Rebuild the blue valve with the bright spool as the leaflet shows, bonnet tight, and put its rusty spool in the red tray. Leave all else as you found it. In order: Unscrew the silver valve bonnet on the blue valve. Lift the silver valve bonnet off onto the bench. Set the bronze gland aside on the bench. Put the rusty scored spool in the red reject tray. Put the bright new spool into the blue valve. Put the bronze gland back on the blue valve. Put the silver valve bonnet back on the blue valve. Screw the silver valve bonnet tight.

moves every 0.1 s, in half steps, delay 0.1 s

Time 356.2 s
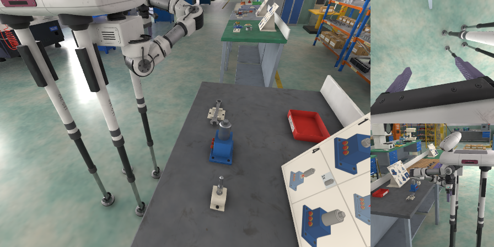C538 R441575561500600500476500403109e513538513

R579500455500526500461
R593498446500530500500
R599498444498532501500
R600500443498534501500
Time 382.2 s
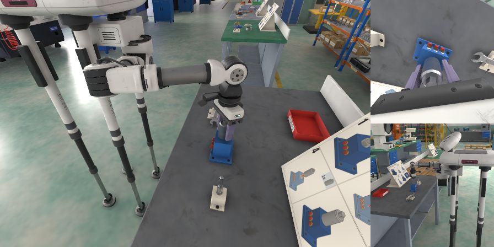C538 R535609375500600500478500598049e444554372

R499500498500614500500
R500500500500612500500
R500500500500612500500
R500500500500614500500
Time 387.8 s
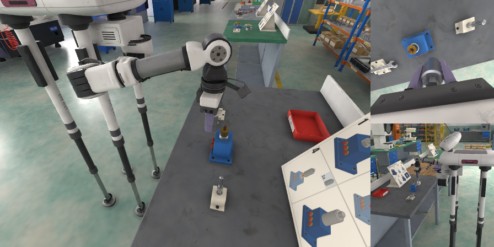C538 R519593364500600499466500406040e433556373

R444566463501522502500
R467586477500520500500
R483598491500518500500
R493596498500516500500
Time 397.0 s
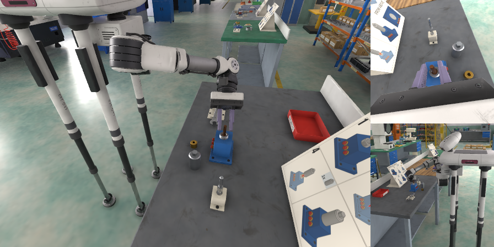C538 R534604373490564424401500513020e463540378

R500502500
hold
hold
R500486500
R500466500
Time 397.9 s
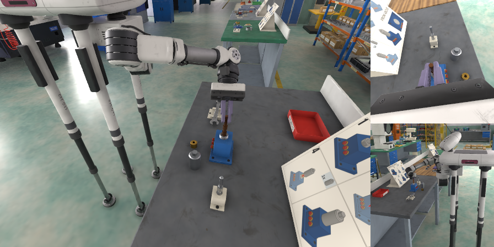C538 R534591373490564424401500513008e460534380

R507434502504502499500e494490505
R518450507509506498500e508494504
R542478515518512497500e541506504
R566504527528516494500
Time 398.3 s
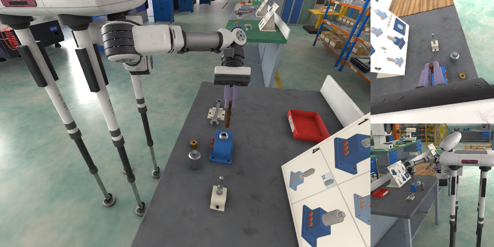C538 R537580374488568427401500516008e460533380

R588522536538522491500
R599526540544526489500
R604526544546528485500e591536516
R608526546545528480500
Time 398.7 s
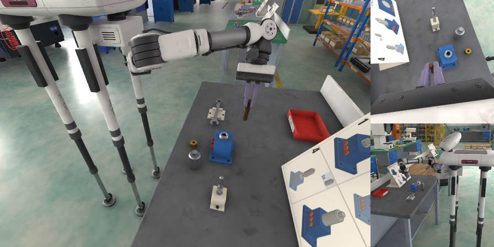C538 R556585382483586453405499532008e477540381

R610526544544528479500e575530526
R611524543543528477500e569524530
R614520543542528473500e562530528
R614520543541528471500
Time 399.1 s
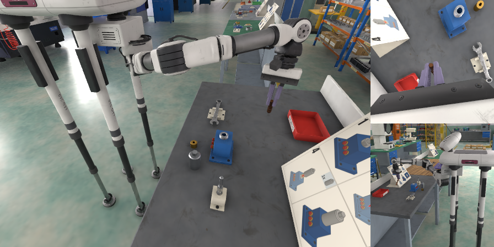C538 R582590392493599490415499553008e497548389

R616522542538530468500
R617520541537530466500
R617518541536528465500
R616520539535528463500
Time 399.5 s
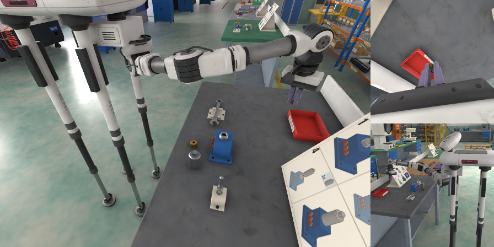C538 R603594400513598514427499568008e506555393

R611534536530526464500
R599550530524524466500
R574570521518518474500
R545580513511512481500
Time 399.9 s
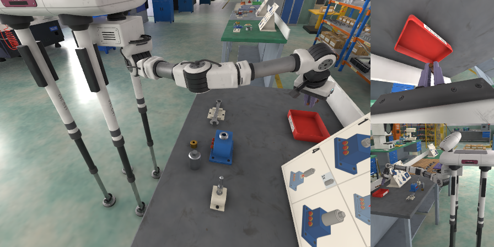C538 R626604408540587530441499581008e514569397

R521570504
R507550500501502494500
R502524499
hold
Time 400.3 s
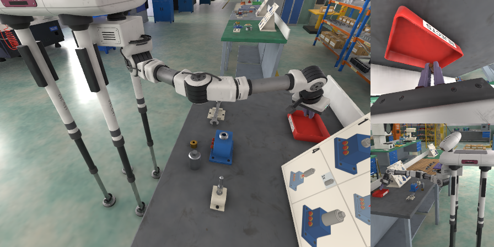C538 R629616408545584531443500582008e513576396

hold
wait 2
R494506489
R489514476
R483524465
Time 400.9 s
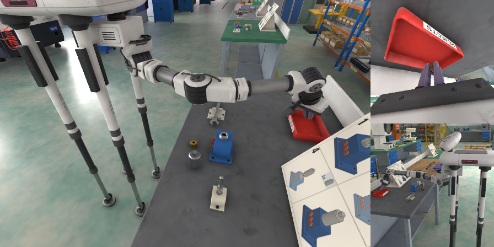C538 R629616408545584531443500582008e512576396

R482530463
R488538474
R494542489
R500536497
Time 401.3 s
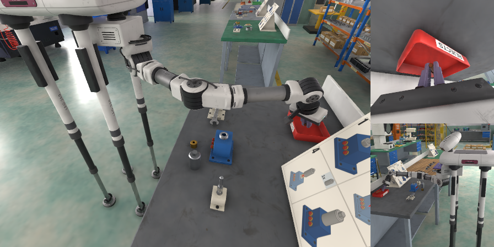C538 R626622401545584531443500582008e509580393

R499524498
R500512500
R497510500500500503513
hold
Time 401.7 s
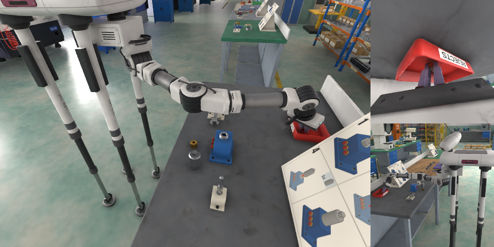C538 R626627401547583532443501582008e509583393

hold
hold
hold
R500502500
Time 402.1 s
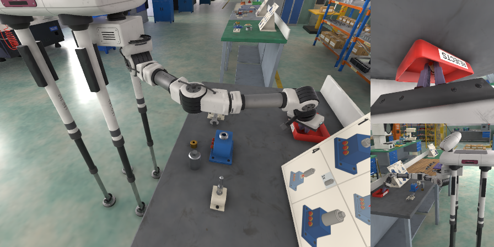C538 R625628401546583532443500582018e509583393

hold
hold
hold
hold
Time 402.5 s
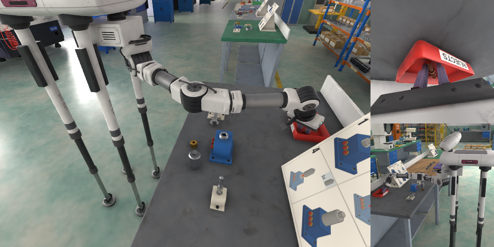C538 R626628401545584531443500582021e509583393

hold
R497486500498498501500
R496464498
R494430495498496504500
R485410491496494505500
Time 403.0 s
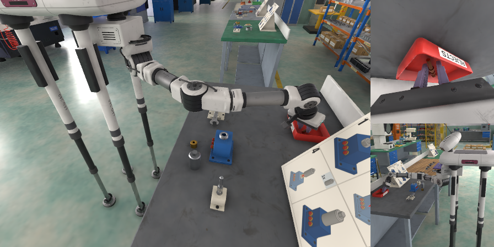C538 R625625401544584531442500582021e509581393

R475398484495490506500
R462400474495488509509
R444416460493488510500
R426438446490486510500
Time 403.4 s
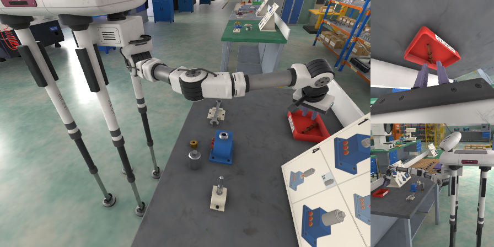C538 R619602396537588531436500577021e508566392

R413462436491484512500
R408480432491484512500
R404494430490486510500
R404496430490486510500
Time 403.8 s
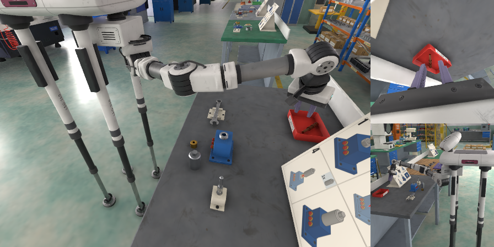C538 R603595385528592528429500571030e500563386

R405496429490484510500
R405496429489484511500
R405498429489486511500
R404496430490486510500
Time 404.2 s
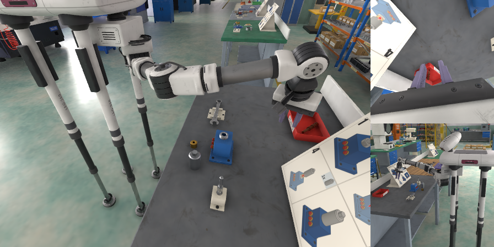C538 R580594368518596522421501561030e483560378

R405496429489486509500
R405496429489484509500
R405496429489484509500
R405496429489486509500
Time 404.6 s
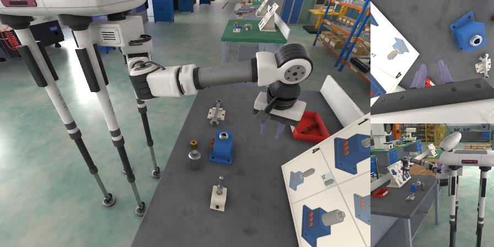C538 R562594355511598516416500554030e473559375

R404496428488486507500
R405494429488486507500
R405494429488486507500
R410498433488486507500
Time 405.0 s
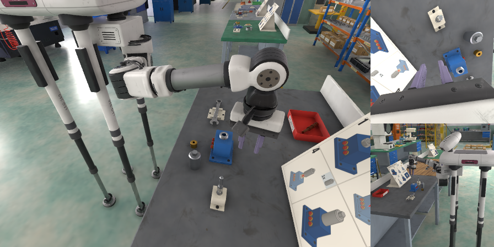C538 R540593338504600507410500543030e457556372

R425508442489488506500
R444518457491490505500
R468530474
R486536488498498501500
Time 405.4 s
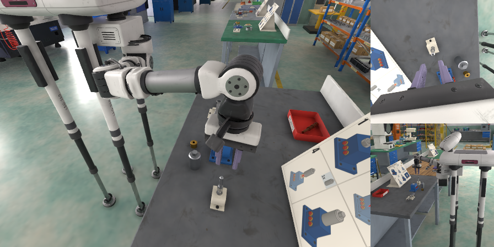C538 R526594327501600501407500536030e450556372

R498526497
hold
hold
hold
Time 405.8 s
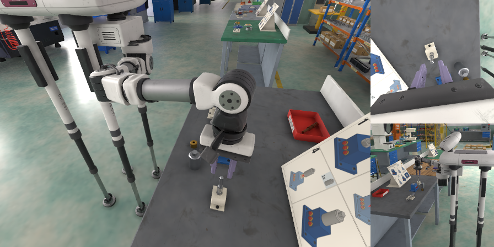C538 R524599326500600500406500535030e448558371

hold
R503512500
R504528502
R504546502
R503552500
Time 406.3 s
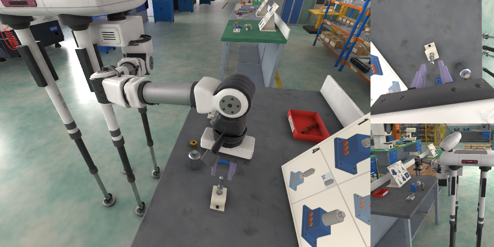C538 R525603326500600500407500535030e448560371

R500548500
R500536500
R499520498
hold
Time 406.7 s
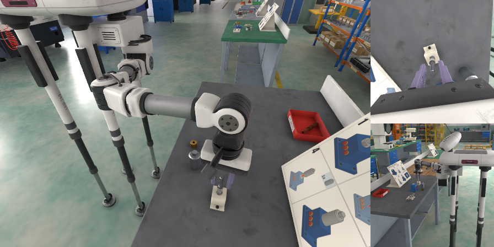C538 R525612326500600500407500536030e447565370

hold
R501500502500500500469
hold
hold
hold
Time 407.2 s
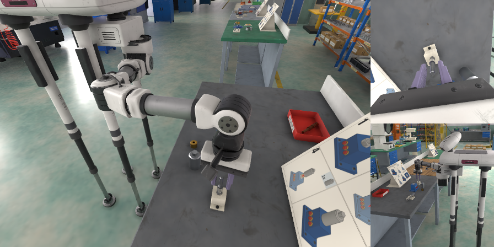C538 R525612326500600500407500536022e447565370

hold
hold
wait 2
R500484500500498500500
R499464498500494500500
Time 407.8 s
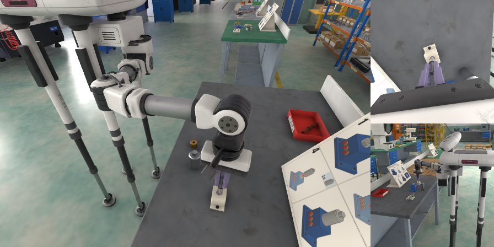C538 R525611326500600500406500535009e447564370

R499438498500492500500
R500418500500490500500
R502408506500488500500
R503412513500486500500
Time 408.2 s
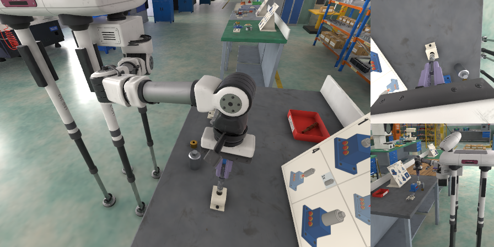C538 R525598326500600500404500529009e448559371

R507432532500486500500e499454511
R511454554500486500500e486460511
R517476581500486500500e476474508
R520490598500486500500
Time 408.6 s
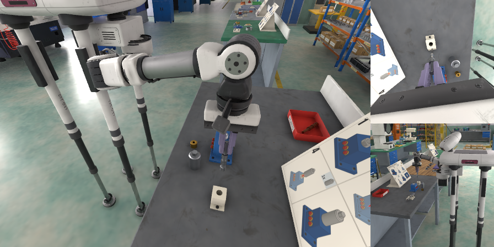C538 R527585335500600500402500519009e448550373

R520496605500486500500
R522494607500486500500
R522496607503486500500
R522496604503486500500
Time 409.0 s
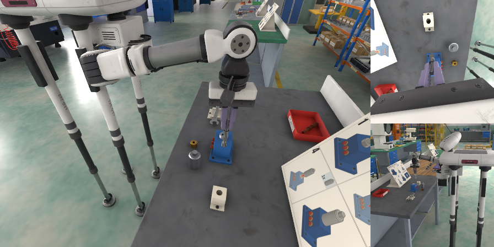C538 R531584357500600499400500509009e444547374

R519504587502488499500
R514512565500490500500
R508522540
R505528519
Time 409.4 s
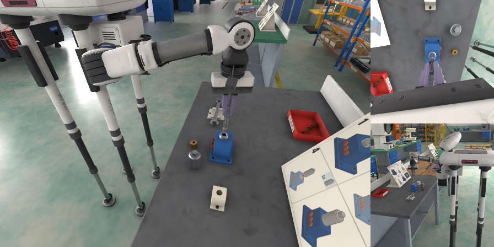C538 R534586373500600499400500501009e446547374

R502520506502498499500
hold
hold
hold
R500510503
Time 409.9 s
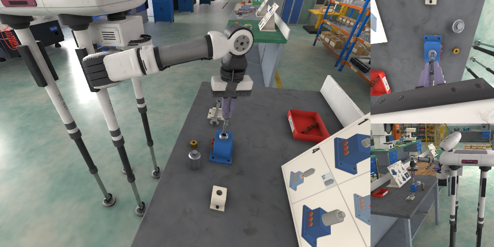C538 R535589375500600500400500500009e446549374

R501520504
R500522503
R500518500
R500510500
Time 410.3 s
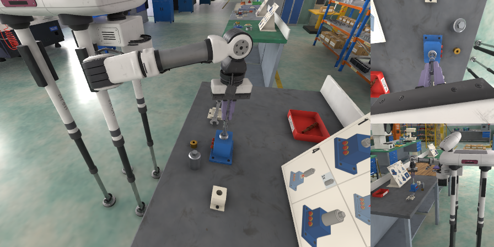C538 R535593375500600500400500500009e445550373

R500504500
hold
hold
R500510500
R500524500
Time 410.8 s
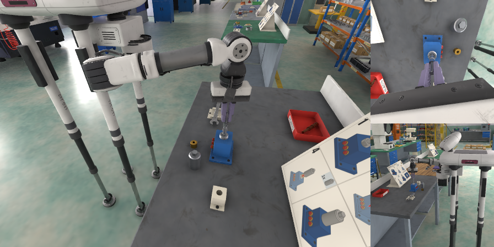C538 R535594375500600500400500500009e445551373

R500540500
R500548500
R501548502
R500542500
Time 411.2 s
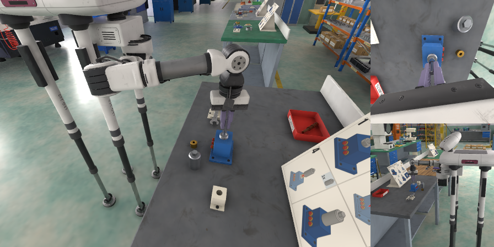C538 R535603375500600500400500500009e445554372

R500530500
R500520500
R500510500
R500506500500500500521
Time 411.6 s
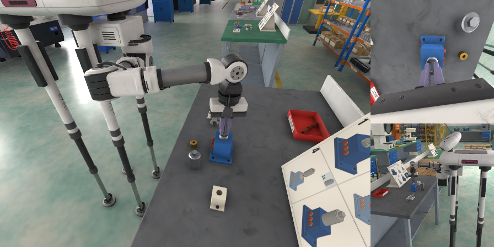C538 R535608375500600500400500500009e444557371

hold
hold
hold
hold
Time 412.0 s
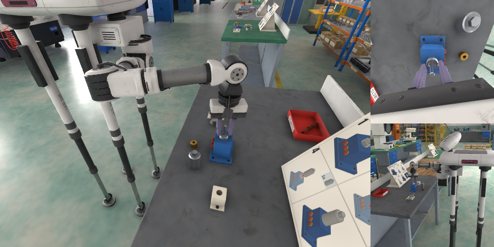C538 R535609375500600500400500500030e444558371

hold
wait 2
R500484500500496500500
R500466500500490500500
R500442500500482500500
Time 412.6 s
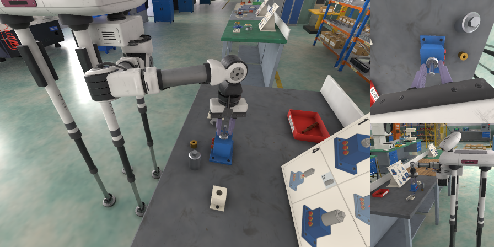C538 R535608375500600500400500499030e444557371

R498428501500474500516
R488434504500472500500
R472452506500472500500
R447478513500472500500
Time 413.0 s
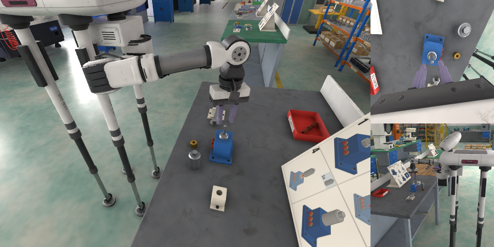C538 R534595376500600500402500482031e444552373

R423500519500470500500
R411518523500468500500e411500515
R413530521501470502500e409492522
R428552518501476502500e423510519
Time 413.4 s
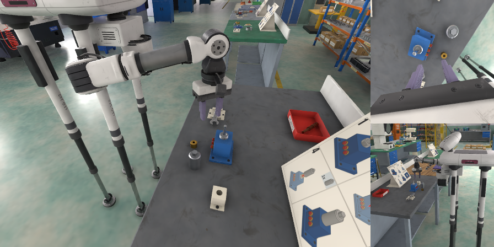C538 R519593379501600499408500461046e430552374

R451572512501482502500
R475586507
R492586503
R498570501500500500500
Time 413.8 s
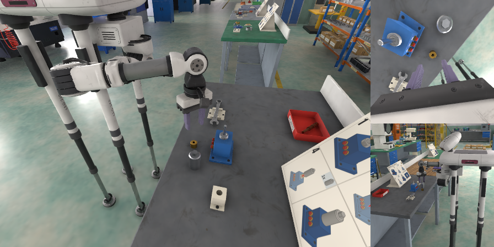C538 R508607382500600500414500449046e418557377

R500546500
R500522500
hold
hold
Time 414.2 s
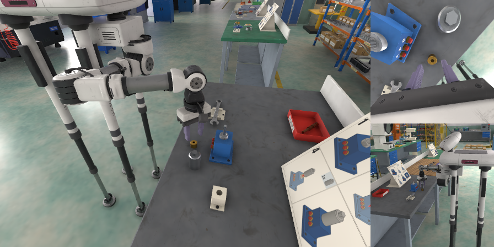C538 R508618382500600500414500449046e418563376

hold
R500500500
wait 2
R500512500
R500526500
R500540500
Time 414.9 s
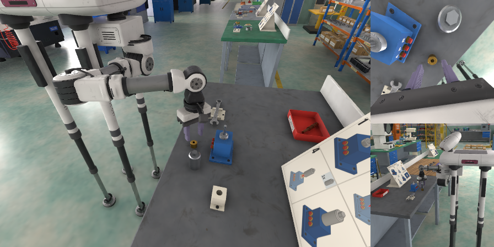C538 R508619382500600500414500449046e418563376

R500546500
R500544500
R501534502
R500518500
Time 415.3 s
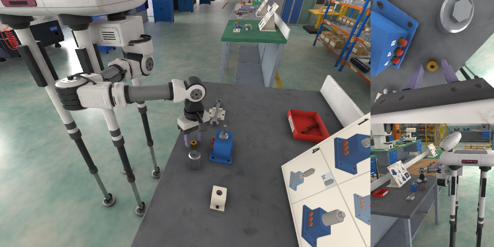C538 R508628382500600500414500449046e418567376

R500506500
hold
R500500500500500500460
R500500500500500500460
R500500500500500500460
hold
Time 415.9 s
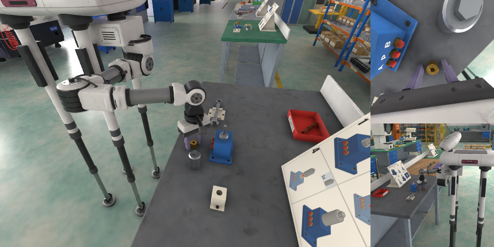C538 R508630382500600500414500449046e418569375

hold
R500500500500500500468
hold
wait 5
R500484500500498500500
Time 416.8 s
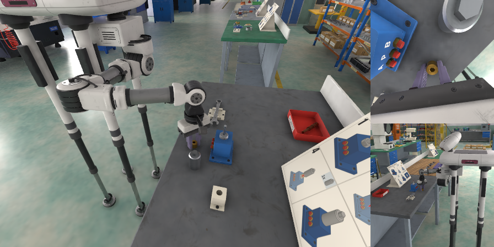C538 R508630382500600500414500449026e418569375

R500466500500494500500
R499440498500492500500
R499420498500490500500
R500406500500488500500
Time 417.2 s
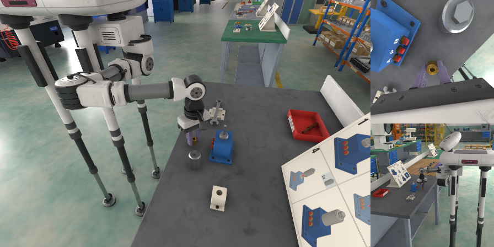C538 R508624382500600500416500446026e418565376

R501404502500486500500
R507406500500486500500
R516410495500486500500
R539426488500484500500
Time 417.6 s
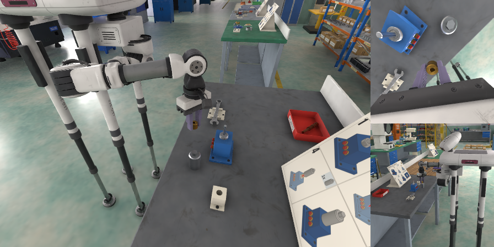C538 R508604382500600500421500438026e418556377

R562446482500484500500
R583470477500484500500
R592488475500486500500
R581502478500488500500
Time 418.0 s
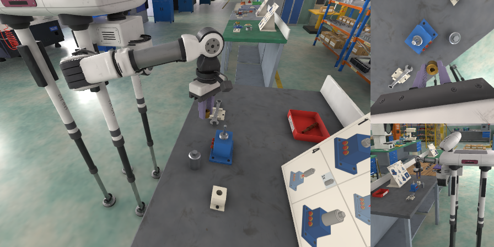C538 R520591379500600500429500430026e431551375

R562510482497492500500
R537522489497496500500
R518528494
R505522496
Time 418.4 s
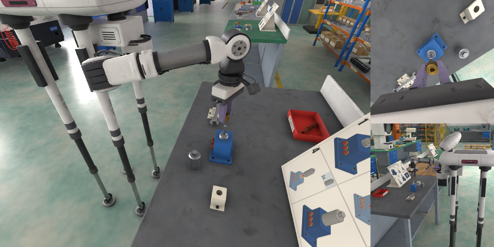C538 R534593375500600499434499425026e445551373

R500508500502498499500
hold
R500498500500500500500
R500500500
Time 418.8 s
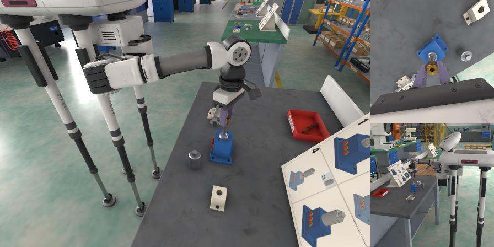C538 R535596375500600500434500424026e445553372

R500508503
R500518503
R500520503
R498518501
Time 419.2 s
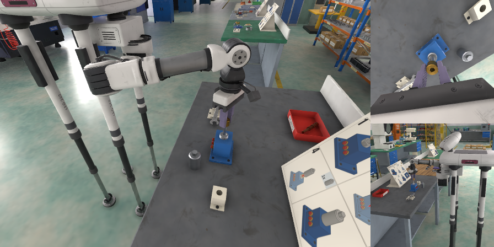C538 R535598375500600500434500425026e445554372

R500510500
hold
hold
hold
